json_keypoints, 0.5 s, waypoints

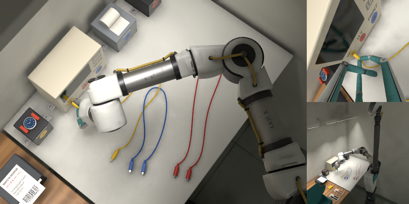R 705 -164 895, 53 -3 -85, -84 4 -53, 39, tips 0 54 154, 6 10 197, -7 10 198. Base. Camera 289 23 2263, 16 -23 -96, -82 -57 0
{"arm": {"points": [641.6, -160.3, 996.6, 730.5, -165.2, 910.9, 680.4, -162.7, 879.3], "thumb": [0.0, 53.7, 154.4], "index": [6.0, 10.4, 197.2], "middle": [-6.7, 10.5, 197.9]}, "base": [0.0, 0.0, 0.000]}

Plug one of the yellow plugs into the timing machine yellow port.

{"arm": {"points": [654.8, -162.0, 997.3, 739.7, -166.7, 909.4, 700.3, -164.6, 883.8], "thumb": [0.0, 53.1, 154.8], "index": [-7.7, -0.7, 191.0], "middle": [6.0, -1.9, 192.2]}, "base": [0.0, 0.1, 0.000]}
